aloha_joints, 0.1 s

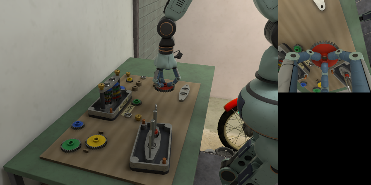R joints -9 26 122 -3 26 -111, 397 60 903, 0 -1 -100, -54 84 -1, 18, tips 0 -18 132, 16 8 133, -14 9 132. Torso joints 303. Base. Camera 167 985 1353, 31 -84 -45, -94 -35 -1
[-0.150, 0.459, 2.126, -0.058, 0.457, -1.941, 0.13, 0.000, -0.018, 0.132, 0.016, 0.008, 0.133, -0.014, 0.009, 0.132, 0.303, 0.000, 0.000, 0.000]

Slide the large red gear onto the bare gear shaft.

[-0.278, 0.436, 2.103, -0.074, 0.509, -1.828, 0.03, 0.000, 0.000, 0.119, -0.010, -0.005, 0.109, 0.009, -0.006, 0.109, 0.303, 0.000, 0.000, 0.000]
